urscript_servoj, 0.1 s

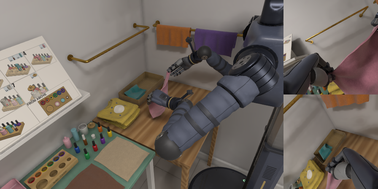R joints 3 19 -24 139 -7 -88 123, 478 -140 292, 65 59 -47, 43 -80 -41, 0, tips 12 47 123, 21 45 124, 4 53 128, -12 47 122, -28 49 109. L joints 45 40 -95 118 -43 -71 110, 498 55 209, 66 -26 -70, -73 1 -69, 0, tips 14 -39 124, 21 -50 126, 3 -49 126, -13 -47 122, -27 -49 110. Torso joints 840. Base. Camera 95 819 858, 43 -70 -58, -88 -47 -8
servoj([0.0508, 0.3281, -0.4119, 2.4179, -0.1162, -1.5349, 2.1499]) # right
rq_move(255) # right
set_thumb([0.012, 0.047, 0.123]) # right
set_index([0.021, 0.045, 0.124]) # right
set_middle([0.004, 0.053, 0.128]) # right
set_ring([-0.012, 0.047, 0.122]) # right
set_little([-0.028, 0.049, 0.109]) # right
servoj([0.7773, 0.6910, -1.6597, 2.0542, -0.7430, -1.2401, 1.9208]) # left
rq_move(255) # left
set_thumb([0.014, -0.039, 0.124]) # left
set_index([0.021, -0.050, 0.126]) # left
set_middle([0.003, -0.049, 0.126]) # left
set_ring([-0.013, -0.047, 0.122]) # left
set_little([-0.027, -0.049, 0.110]) # left
set_torso([0.840])
set_base([0.000, 0.000, 0.0000])

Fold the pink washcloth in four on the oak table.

servoj([0.0317, 0.3384, -0.3948, 2.4191, -0.0804, -1.5411, 2.1572]) # right
set_thumb([0.021, 0.084, 0.099]) # right
set_index([0.018, 0.025, 0.112]) # right
set_middle([0.006, 0.035, 0.119]) # right
set_ring([-0.012, 0.048, 0.122]) # right
servoj([0.7628, 0.6592, -1.6600, 2.0847, -0.7848, -1.3753, 1.8146]) # left
set_thumb([0.021, -0.082, 0.100]) # left
set_index([0.018, -0.024, 0.112]) # left
set_middle([0.006, -0.035, 0.118]) # left
set_ring([-0.013, -0.048, 0.122]) # left
set_base([0.000, 0.000, 0.0003])
